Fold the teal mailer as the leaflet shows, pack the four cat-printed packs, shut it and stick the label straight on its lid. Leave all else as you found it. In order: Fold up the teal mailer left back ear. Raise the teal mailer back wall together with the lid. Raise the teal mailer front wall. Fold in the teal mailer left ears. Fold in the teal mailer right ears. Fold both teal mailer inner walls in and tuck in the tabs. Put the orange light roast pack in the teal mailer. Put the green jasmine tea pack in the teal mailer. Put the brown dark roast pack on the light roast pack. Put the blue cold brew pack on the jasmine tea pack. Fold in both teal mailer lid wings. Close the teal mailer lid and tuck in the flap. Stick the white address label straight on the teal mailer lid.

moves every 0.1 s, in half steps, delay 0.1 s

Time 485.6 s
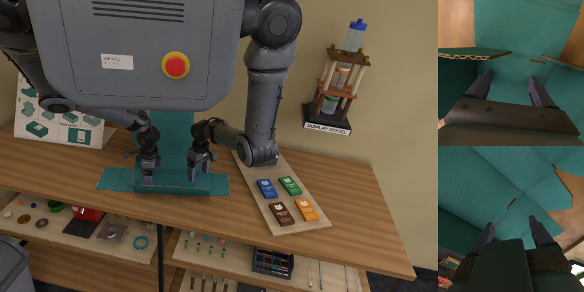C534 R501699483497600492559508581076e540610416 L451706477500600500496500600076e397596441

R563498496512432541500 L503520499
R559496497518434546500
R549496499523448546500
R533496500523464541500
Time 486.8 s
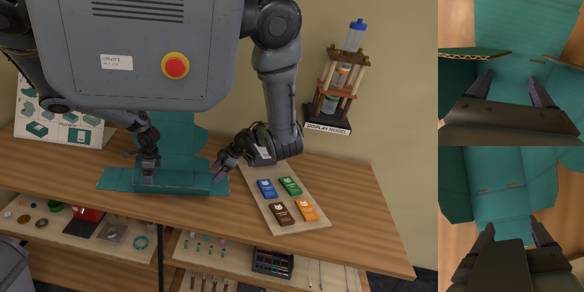C534 R518698489454589498496500600076e559606420 L451706477500600500496500600076e397596441

R504502597
R486506559
R471508520
R463512489e475512488
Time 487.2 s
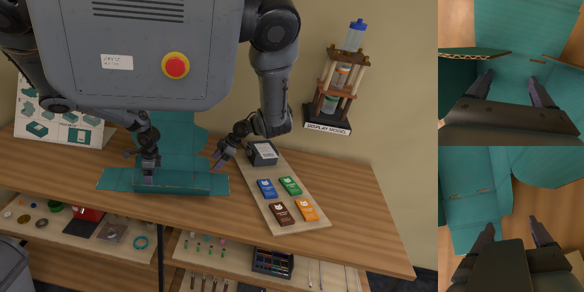C534 R516699505454589498496500600076e554601441 L451706477500600500496500600076e397596441

R465506475
R478502439
R493498411
R491492416
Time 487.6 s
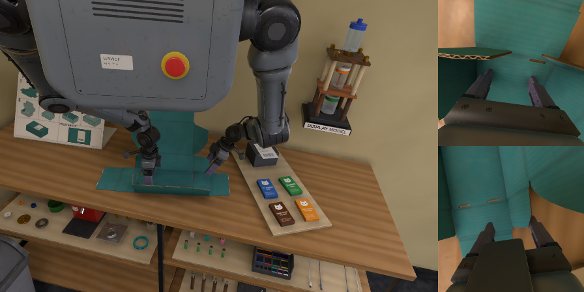C534 R509700496455589499496500600076e552605433 L451706477500600500496500600076e397596441

R478490433
R460492448
R453492463
R448498474
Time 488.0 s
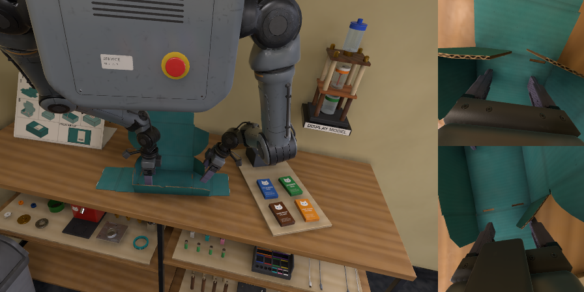C534 R504697483455589499497500600076e554608417 L451706477500600500496500600076e397596441

R448506484
R451510497
R450514508e464506512
R450522518
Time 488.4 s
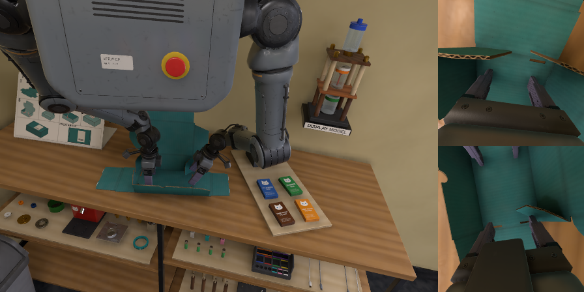C534 R492699481455589499496500600076e549609415 L451706477500600500496500600076e397596441

R459522521500498500460
R506506496500500500460
R556488464500500500460
R592484455
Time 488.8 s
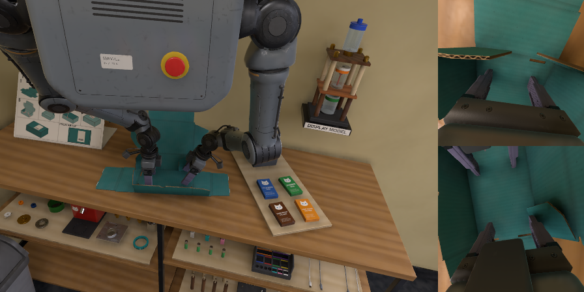C534 R488701481454589498496500600071e544610418 L451706477500600500496500600076e397596441

R603486464500500500460
R611488466500500500460
R607492455500500500465e553482456
R582496428e542480434
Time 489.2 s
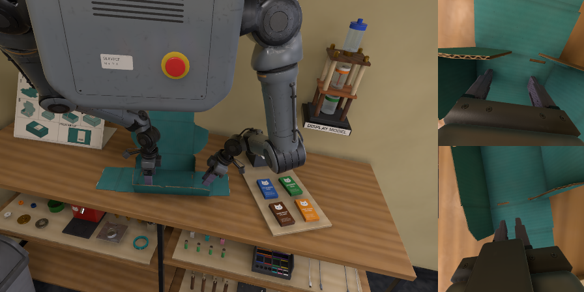C534 R511698473455589499496500600013e557607408 L451706477500600500496500600076e397596441

R552500398e534476412
R527502394e524474412
R510504412e510478425
R489508448
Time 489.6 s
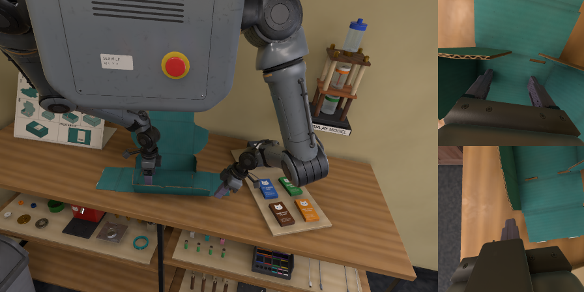C534 R520698452454589498496500600000e565602390 L451706477500600500496500600076e397596441

R472510480
R462508506
R466506522
R476502555
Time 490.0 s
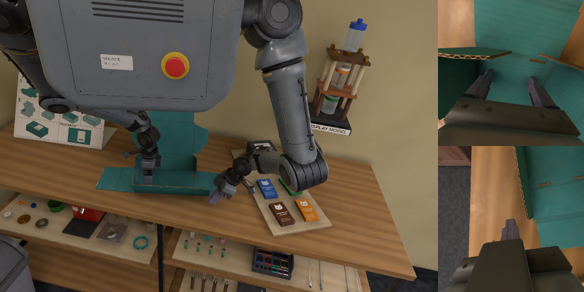C534 R514700448454589499496500600000e563601385 L451706477500600500496500600076e397596441

R489498581
R487494580
R477498560
R458500547e467516542
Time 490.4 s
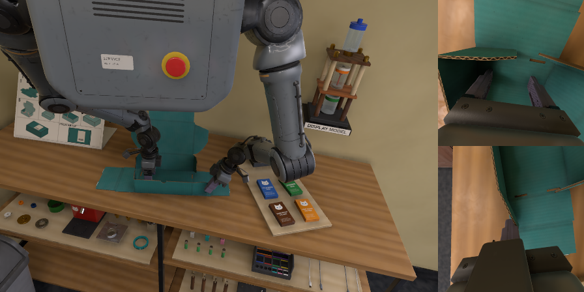C534 R510699463455589498496500600000e560605397 L451706477500600500496500600076e397596441

R447502539e460514534 L503520499
R446504526
R448508511
R452510500
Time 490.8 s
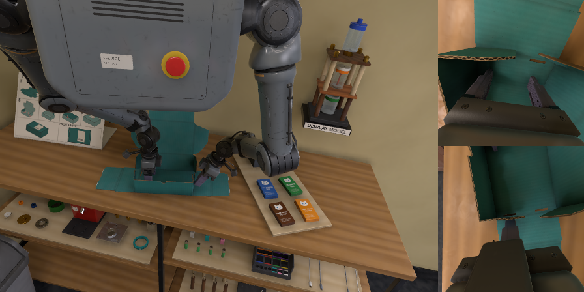C534 R497700471455589498496500600000e551608406 L451706477500600500496500600076e397596441

R453510491
R455510483
R458510476
R477508483
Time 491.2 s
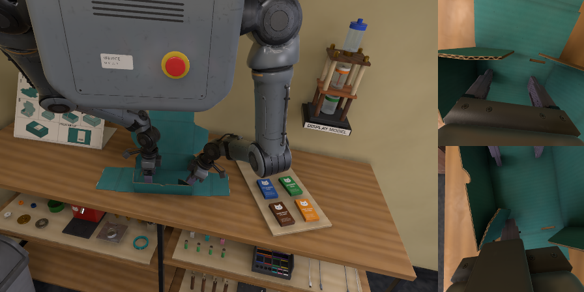C534 R487702468455589498496500600000e547609405 L451706477500600500496500600076e397596441

R494502493
R503500499
hold
hold
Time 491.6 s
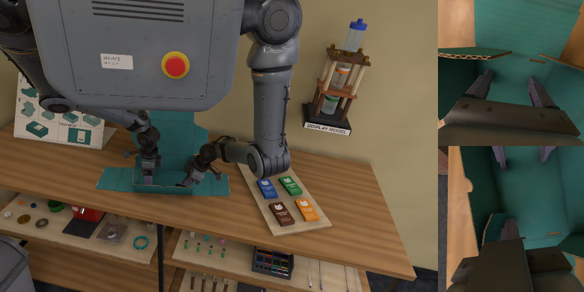C534 R485703466455589499496500600000e546609403 L451706477500600500496500600076e397596441

hold
R504500500
R506500501
hold
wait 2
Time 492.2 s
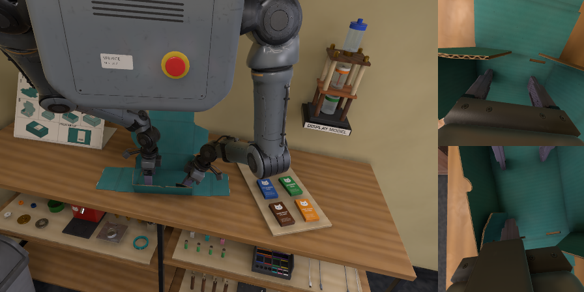C534 R486703467454589499496500600000e546609403 L451706477500600500496500600076e397596441

R531492519
R559482534
R577478534e527496517
R577482518498500499540e529494509 L503516499
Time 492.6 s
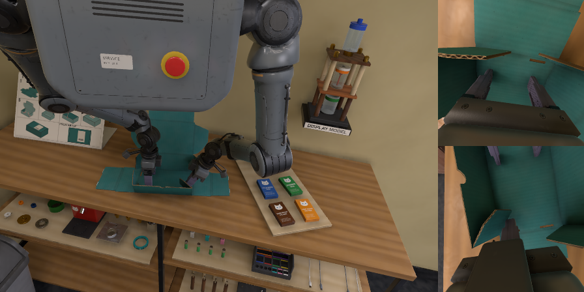C534 R492701470455589499496500600000e549609406 L451706477500600500496500600076e397596441

R566490511499500493540e527494504 L503498499
R550494510501500487540e521494503 L501470498
R540498508500500487540e517494501 L496428498
R540500508500500487540e514494504 L488400501
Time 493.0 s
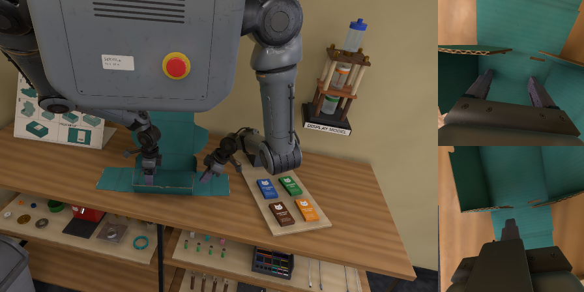C534 R506698474459591499496500600000e555608407 L452703477500600500496500600076e395596441

R542500509500500485540 L474400503
R542498509500500485540 L451414501
R540500508500500485540 L419446498
R540500510500500485527 L398476497
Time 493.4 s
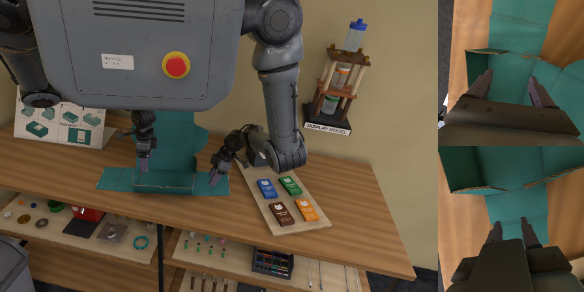C534 R516698476469595499496500600049e558607408 L446682477500600501496499600076e383592440

R540500508500500485500 L389500497
R542498509500500485500 L391516498
R543498507500500485500 L396534496
R542498509500500485500 L400548497e451480473
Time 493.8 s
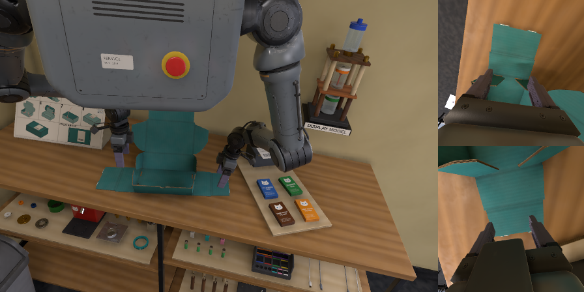C534 R525697478481598499496500600076e562605409 L422681476500600500496500600076e365587434

R540500508500500487500 L402556496
R541498510500500485500 L408554499
R549498509501500483500 L427546497
R550498510501500483500 L446532497
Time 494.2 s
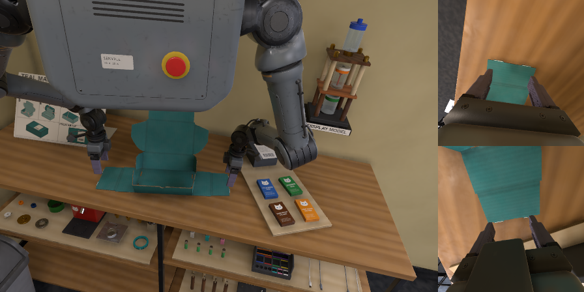C534 R534697480492600500496500600076e565604410 L401692476500600500496500600076e357584428

R534498507501500489500 L474516499
hold
L498502499
hold
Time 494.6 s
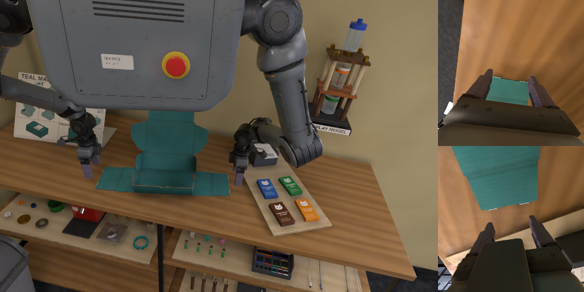C534 R541696481500600500496500600076e568603411 L393696475500600500496500600076e355583426

hold
hold
R497500501 L501498503
R496500500 L503498504
hold
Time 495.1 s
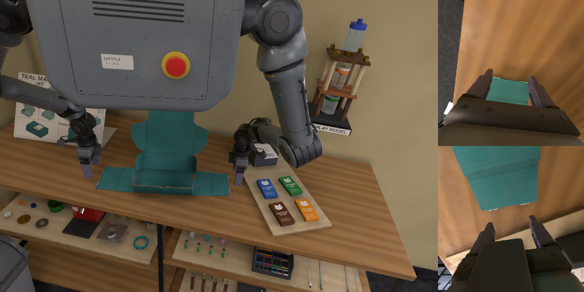C534 R541696481500600500496500600076e567603411 L393696475500600500496500600076e355583426

R500502500
hold
hold
R496526498 L504528502
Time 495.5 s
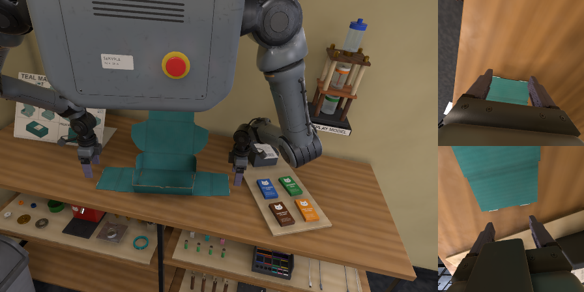C534 R540697481500600500496500600076e567603411 L394696475500600500496500600076e355583427

R492552498 L509554500
R495548497 L508548497
R496530498 L502530501
R497516501 L497516501
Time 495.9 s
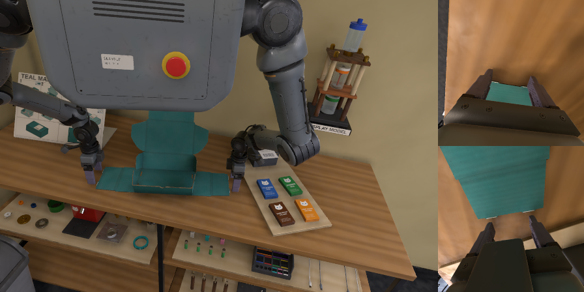C534 R539706481500600500496500600076e566603414 L395706476500600500496500600076e361588428

R498508499 L503508499
R492502498 L509502500
R484502497 L517500501
R478502499 L518500500
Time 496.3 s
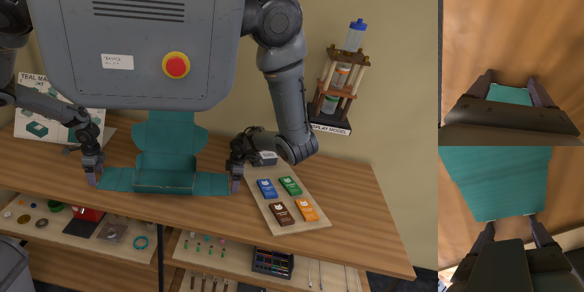C534 R538707481500600500496500600076e566603414 L396707476500600500496500600076e362588428

R478502499 L518500500500500500500
R477502498 L520500500
hold
R477498498 L520498500
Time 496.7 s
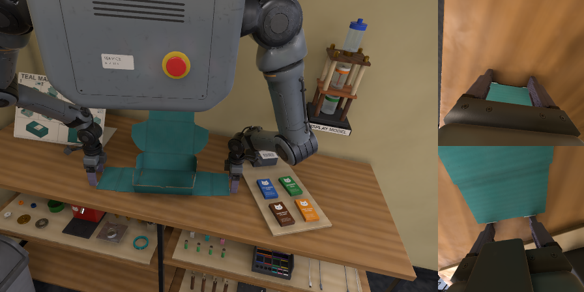C534 R538707481502600500496500600076e565604414 L396707476498600500496500600076e363588429

R477494498 L520492500
R480488500499504506500 L522486501501496494500
R482482500499508506500e484508486 L522480501499492493500
R481478498493512506500 L522478499493488492500
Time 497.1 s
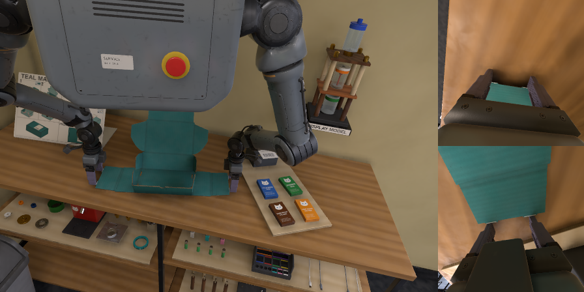C534 R538705481502600500498500600076e565604414 L396705475497600500495500600076e362588428

R479478497486514507500 L522476499485486493500
R476476500481512507500 L528476502481488493500
R470476499480506506500 L534476503482496492500
R465474504487488505500 L537472506488512492500
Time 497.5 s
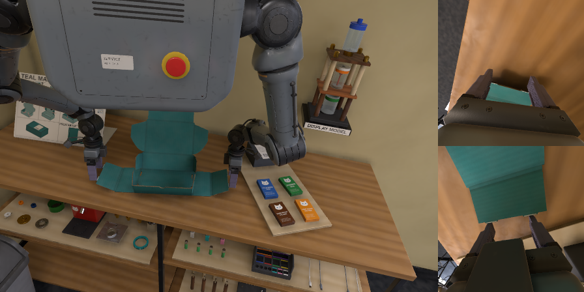C534 R536698480501599486502514599076e556607417 L398698475499599486491514599076e365587433

R464472505498474504500 L540470510498524495500
R463472505510482502500 L541472506510518498500
R455478497518496504500 L547478500517506497500
R445488494520504505500 L554488497519498498500
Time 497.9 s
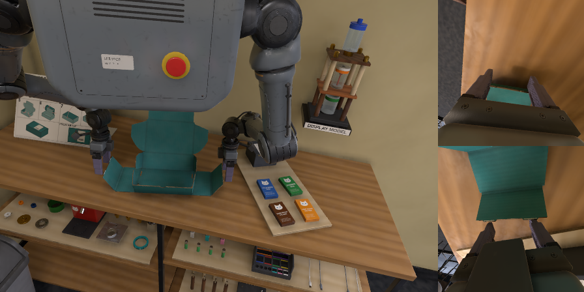C534 R529693481502599490490510599076e554607418 L405693477499599489503511599076e365586435

R439498494516506503500 L561498497519492498500
R444512496511508501500 L557512500512490499500
R453524496504508500500 L545524499503492499500
R470530499 L534530503
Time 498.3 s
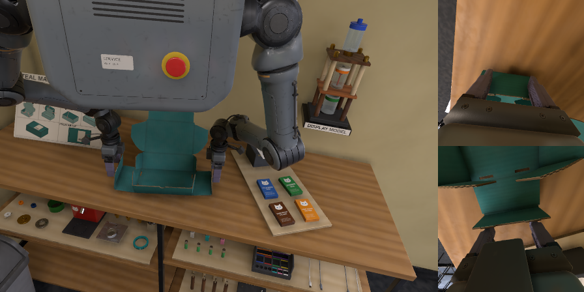C534 R517694480501600500495500600076e557607412 L417694476500600500497500600076e365589431

R480530500 L522530501
R487526500499500502500 L513528500500500500500
R494520499 L505522498
R516510499 L480510500e490494502
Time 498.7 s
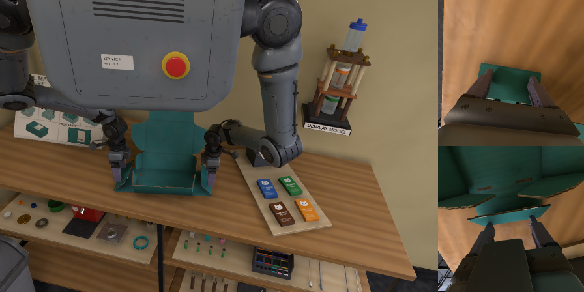C534 R513700480500600500496500600076e556607415 L421700477500600500496500600076e371592433

R540506499 L457504498
R540520499500500500500 L457518498
R526532501 L476532500
R513530501 L492530498
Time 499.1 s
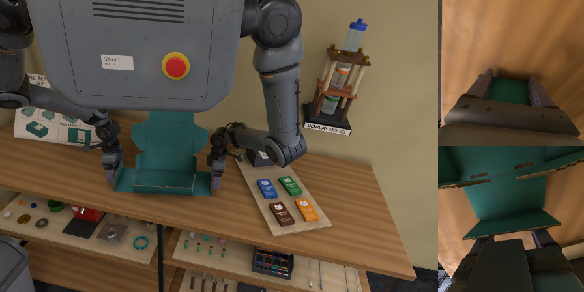C534 R520703480500600500496500600076e559606415 L414703476500600500496500600076e369591432

R499518502 L503518499
R483508499 L515508500
R474502499 L524504500
R477502498 L522502499
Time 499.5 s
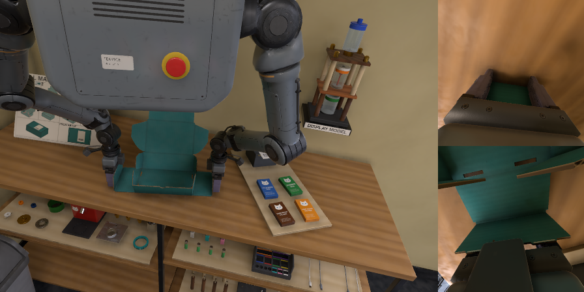C534 R520707480501600500496500600076e559606417 L414706476499600500496500600076e371592432

hold
hold
hold
R480498500 L520498500
R483494499 L518492500
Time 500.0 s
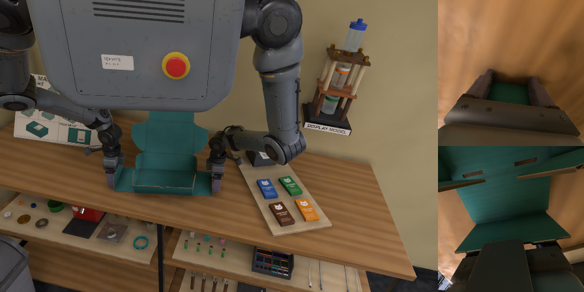C534 R520707480503600500496500600076e559606417 L414706476497600500496500600076e372592433

R483488499 L517486501
R483482499 L519480502
R480474500 L522474501
R476468500 L524466500
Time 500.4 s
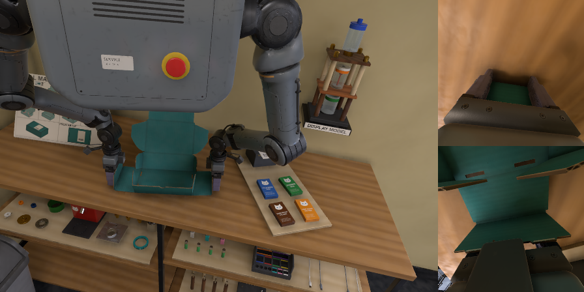C534 R519704480502600500496500600076e559606416 L414704476498600500496500600076e371592433

R470462499 L530462501
R465460499 L537460502
R459462498 L543460502
R453466498 L549462503
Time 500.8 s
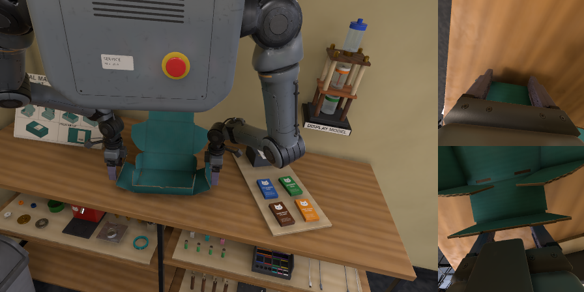C534 R516696480502600500496500600076e557607414 L417696476498600500496500600076e369590433

R448472498 L554470503
R457480498 L548480500
R499496497 L512498499
R538514500 L470518499
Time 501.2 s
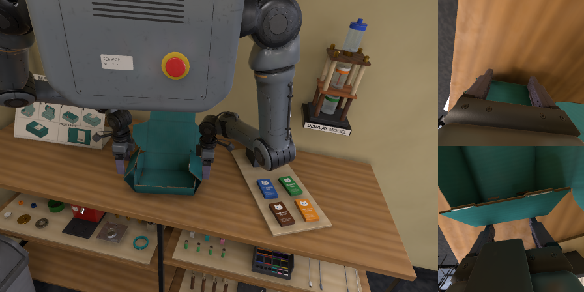C534 R507690480500600500496500600076e551609412 L426689477499600500496500600076e371591435

R550532501 L450534499
R546536501 L454536499
R539500501 L459500498
R533454500e489502473 L465452499
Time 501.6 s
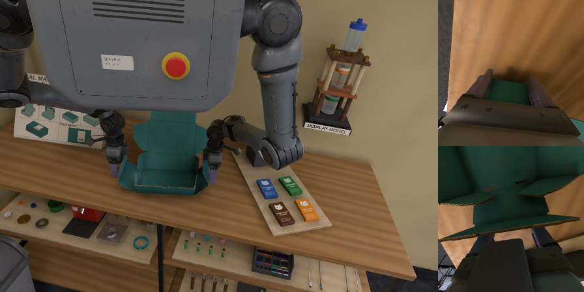C534 R517695480500600500496500600076e558607412 L417695476500600499496501600076e366589431

R514422502 L479420501
R497410501500500500518 L496414500504496497460
R484422501e366522475 L497440501514476484460
R470444497e366510475 L489472499522454471460e427474424
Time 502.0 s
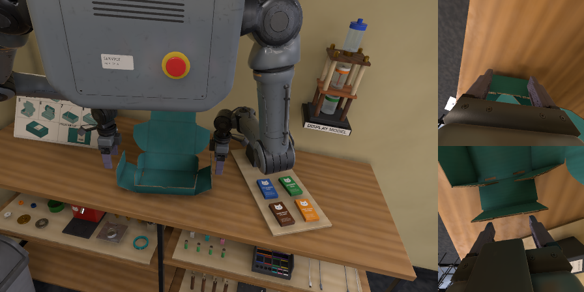C534 R520680480499600500496500600076e547609407 L414680476501600501495499600076e359585430

R455464492e406500478 L485488495524444463464
R449474496e452498484 L488490501523442460500
R445486499e487500494 L489492506513440462500
R441498499 L484494506503438466500
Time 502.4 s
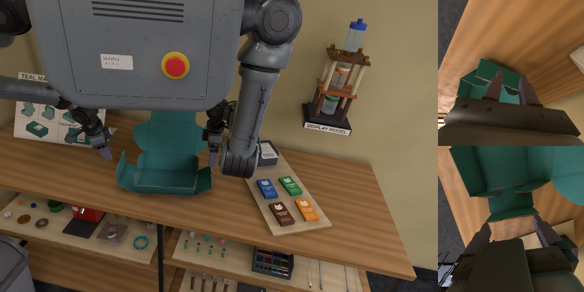C534 R511671480499600500496500600094e526610402 L411676476521595522456489589036e346580412

R440506501 L483498508489436473500
R445512501 L486502507475436477500
R460530501 L487504509466434482500
R478546501 L485508508462432487500
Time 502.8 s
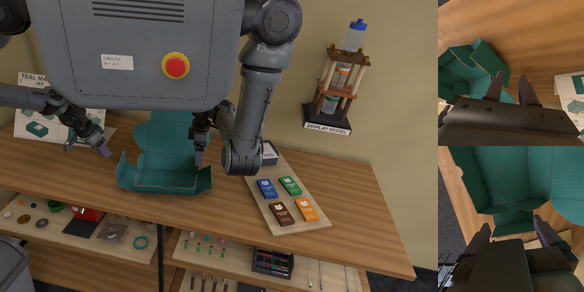C534 R498672479500600500496500600094e529611404 L408675478528592528419507558034e344579405

R494546499 L486508511460428492500
R501536498 L485508508460430495500
R503522499 L490504507475456497500
hold
